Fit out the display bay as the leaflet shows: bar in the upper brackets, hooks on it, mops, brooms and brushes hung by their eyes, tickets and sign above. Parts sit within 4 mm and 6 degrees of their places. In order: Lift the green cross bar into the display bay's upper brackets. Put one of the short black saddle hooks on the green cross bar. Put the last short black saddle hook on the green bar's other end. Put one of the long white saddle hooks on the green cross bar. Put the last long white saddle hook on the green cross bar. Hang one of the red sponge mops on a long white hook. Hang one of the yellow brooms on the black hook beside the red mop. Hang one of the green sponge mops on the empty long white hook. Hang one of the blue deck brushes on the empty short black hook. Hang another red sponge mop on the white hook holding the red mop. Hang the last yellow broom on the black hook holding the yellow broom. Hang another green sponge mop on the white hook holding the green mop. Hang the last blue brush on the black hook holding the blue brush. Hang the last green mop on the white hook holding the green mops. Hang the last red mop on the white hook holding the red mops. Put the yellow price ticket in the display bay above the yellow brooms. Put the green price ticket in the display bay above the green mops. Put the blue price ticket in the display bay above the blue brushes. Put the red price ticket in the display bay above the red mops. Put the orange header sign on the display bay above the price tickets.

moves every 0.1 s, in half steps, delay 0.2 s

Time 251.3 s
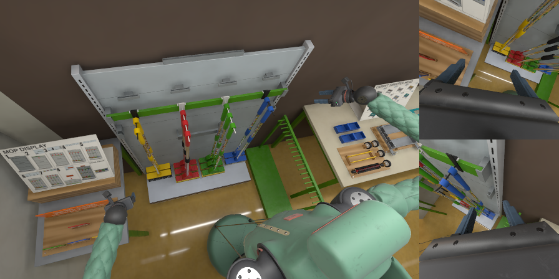C566 R670725417443570543560500580060e784682298 L412783287481587546593500537102e429693142

L450556425500508500500
L449556422500506500500e516492474
L453554424498506499500e513498482
L451554423498508499500
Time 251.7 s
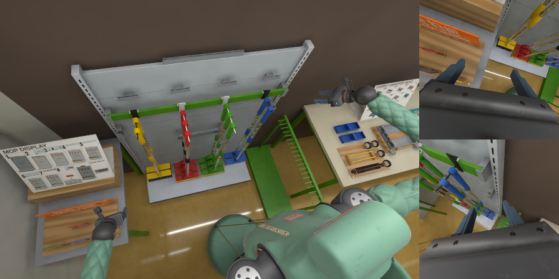C566 R670725418443570543560500580060e784682299 L401795272485587546595500532102e433690136

L450558421498508499500
L452554426500508500500
L453552429497506501500
L460544438497506501500
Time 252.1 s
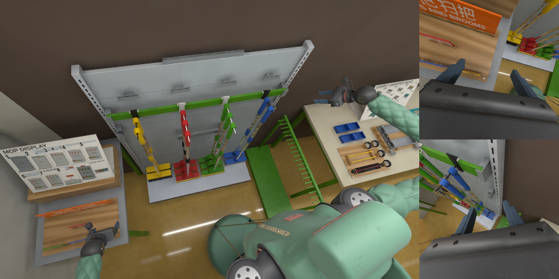C566 R670725417443570543560500580060e784682299 L392806258487588546596500527102e434689133

L474530455
L484518471500502500500
L492508483500502500500
hold
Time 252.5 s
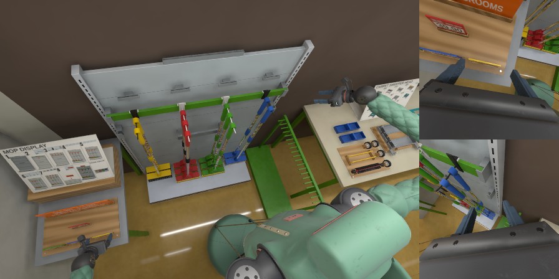C566 R670725417443570543560500580060e784682299 L383817245489588546597500523102e435688133

L501498498
hold
hold
L501496498
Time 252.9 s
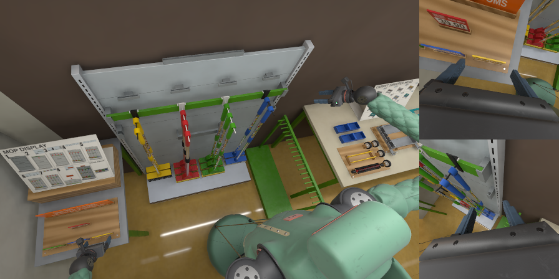C566 R670725417443570543560500580060e784682299 L382817244490588546598500522102e434688134

hold
hold
hold
hold
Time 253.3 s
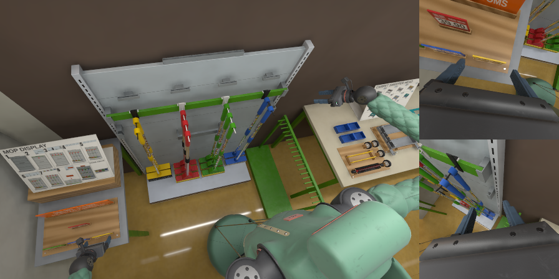C566 R670725417443570543560500580060e784682299 L382817243490588546598500522102e434688133

hold
L500510504
L499524513
L496546524
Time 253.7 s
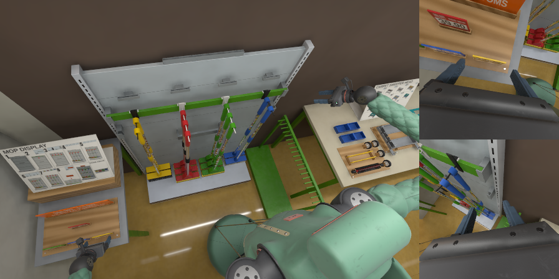C566 R670725417443570543560500580060e784682299 L382817243490588546598500522102e434688133

L496556529
L497552527
L497538521
L498518510
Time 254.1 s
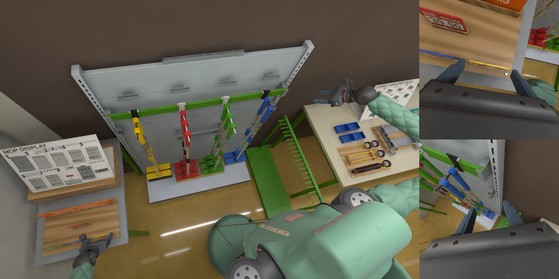C566 R670725418443570543560500580060e784682299 L381828249490588546598500522102e428694143

L501506503
hold
hold
L503496499500500500460
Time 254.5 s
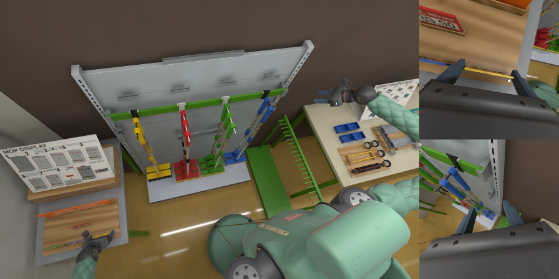C566 R670725417443570543560500580060e784681298 L380832251490588546598500522102e427696145

L502498501500500500460
L500498500500500500460
L501496498500500500460
L501496498500500500490
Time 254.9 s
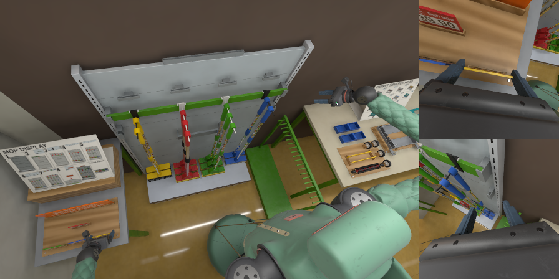C566 R670725417443570543560500580060e784682299 L380832251490588546598500522089e427696145

L503496499500500500490
L503498499499500502490
hold
hold
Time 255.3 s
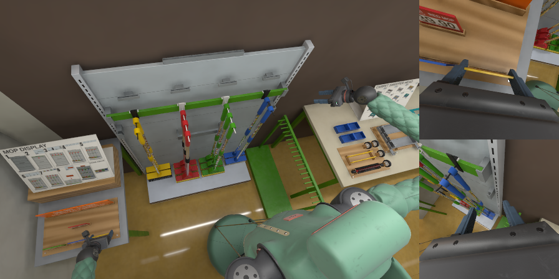C566 R670725417443570543560500580060e784682299 L380832251490588546598500522089e427696145

hold
hold
hold
L501480498
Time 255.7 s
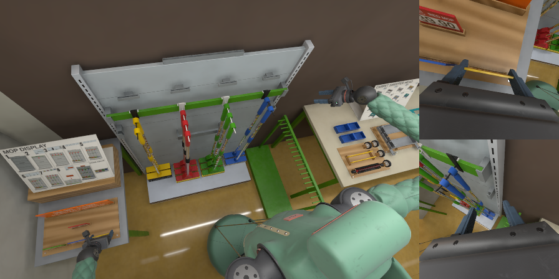C566 R670725417443570543560500580060e784682299 L380832251489589545598500522089e427696145

L502458501
L507428510
L513404521e520482465
L521394542e518490469
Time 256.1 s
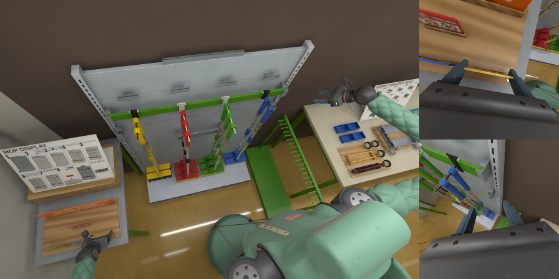C566 R670725418443570543560500580060e784682299 L380828251489589545598500522089e428694143

L528400559e510494487
L531408567e500496500
L533414568501500498500
L532406571
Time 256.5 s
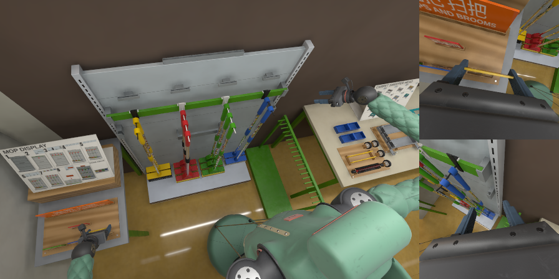C566 R670725417443570543560500580060e784682299 L385807261489589545598501522089e432691138

L532408569
L533408568
L532408569
L531412567
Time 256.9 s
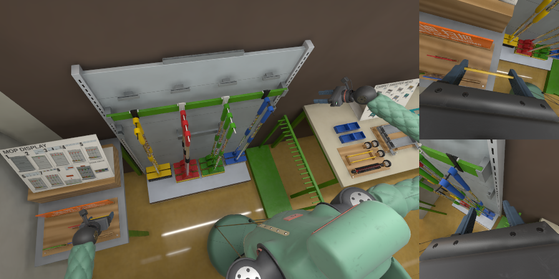C566 R670725418443570543560500580060e784682299 L391788276490588545597500522089e431691139

L532412571
L531410573
L531414573499500502500
L532414576
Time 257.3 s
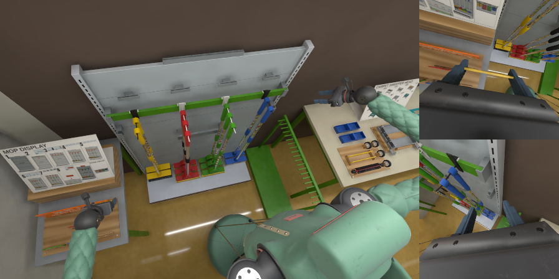C566 R670725417443570543560500580060e784682299 L398770290490588545597500522089e427693146

L532416576501500503500
L532416576
L532418576
L531422577499500502500e464506585
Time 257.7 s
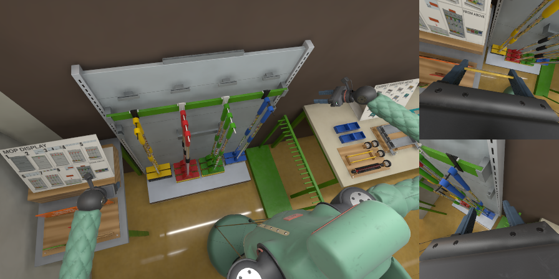C566 R670725418443570543560500580060e784682298 L405752306488588545597501522089e421696157

L531420582e465500594
L529422581500500504500
L531424582
L531426582
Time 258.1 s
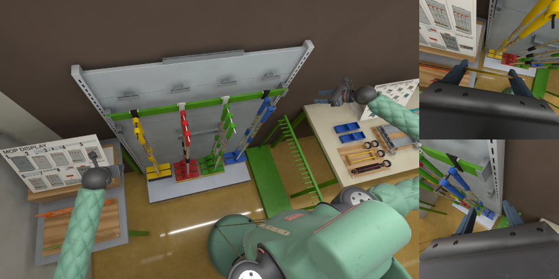C566 R670725418443570543560500580060e784681298 L410738321488588545597502522089e417696170

L530428584499500502500
L530426586500500504500
Re498502510 L530428586500500504500e486482614
L530428586500500504500
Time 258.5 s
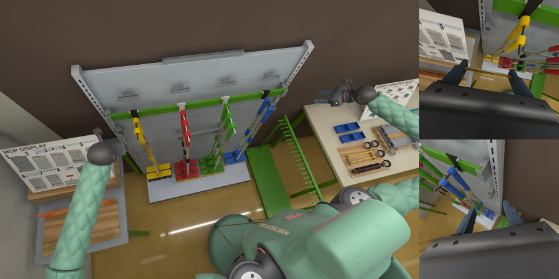C566 R670725418443570543560500580060e784681298 L418721341486588545597505522089e411695196

L528428585500500504500
L527432587500500504500
L523434591500500504500
L516444597
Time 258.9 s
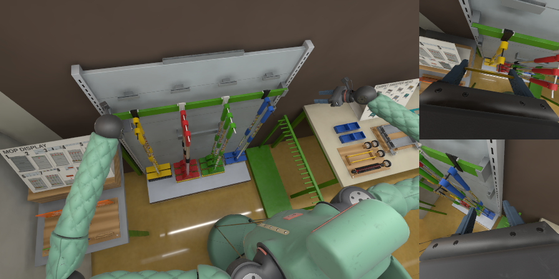C566 R670725418443570543560500580060e784681298 L424707360483588544597508522089e411690218

L507460602499500502500e517478617
L497478604501500503500e522480613
L488490600e524486603
L485500577
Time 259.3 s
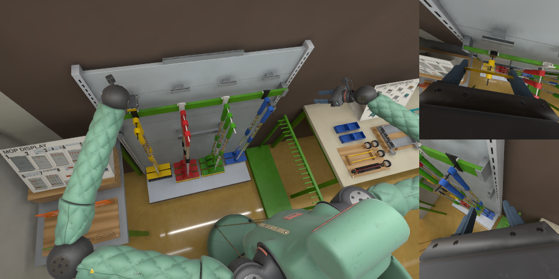C566 R670725418443570543560500580060e785681298 L427697382482588543597509522089e414685241

L486500551
L489502526
L494500508
L498498499
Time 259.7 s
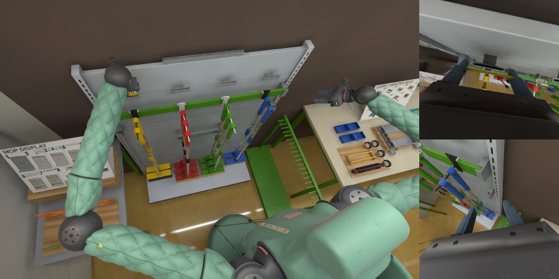C566 R670725418443570543560500580060e785681297 L425697397481588544597510522089e418685253

L499498497
hold
hold
hold
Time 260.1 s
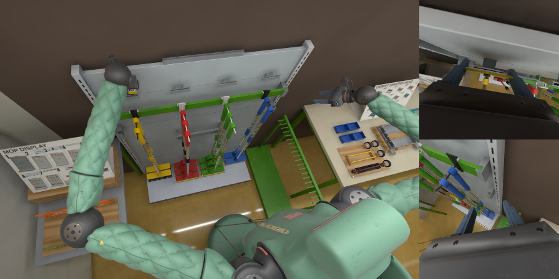C566 R670725417443570543560500580060e785681297 L425697398481588544597510522089e418685253

hold
L497498492
L493498490
hold
